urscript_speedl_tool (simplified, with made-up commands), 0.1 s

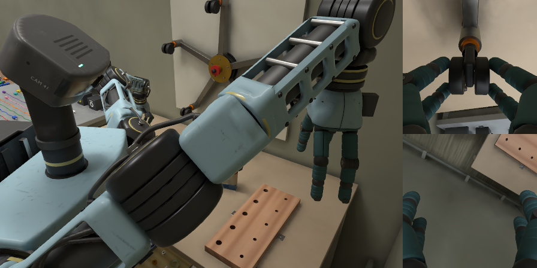R 187 256 374, 0 100 0, 15 0 99, 112, tips 19 -66 131, 19 66 131, -19 66 131, -19 -66 131. L -301 582 1223, -15 96 26, -84 1 -54, 42, tips 19 28 130, 19 -30 131, -19 -30 131, -19 29 131. Base. Camera 715, -1 46 89, 100 1 0

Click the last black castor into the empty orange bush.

right: speedl(in_tool([0.000, 0.000, 0.000, 0.00, 0.00, 0.00]), a=5)
right: rq_move(0)
right: set_thumb([0.000, 0.000, 0.000])
right: set_index([0.000, 0.000, 0.000])
right: set_middle([0.000, 0.000, 0.000])
right: set_ring([0.000, 0.000, 0.000])
left: speedl(in_tool([-0.021, 0.000, -0.073, 0.00, 0.00, 0.00]), a=5)
left: rq_move(134)
left: set_thumb([0.000, 0.022, 0.005])
left: set_index([0.000, 0.000, 0.000])
left: set_middle([0.000, 0.000, 0.000])
left: set_ring([0.000, 0.022, 0.000])
set_base([0.000, 0.000, 0.00])
